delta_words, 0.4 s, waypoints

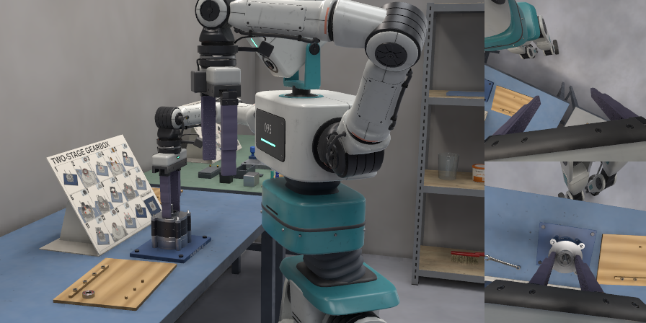R -198 488 1729, 0 100 0, -32 0 -95, 49. L -42 224 1119, 0 100 0, 28 0 -96, 128. Base. Camera 1450, 0 20 98, 100 0 0

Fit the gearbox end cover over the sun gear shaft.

R up 2 tipleft 1 open 7 L right 0 B500500499
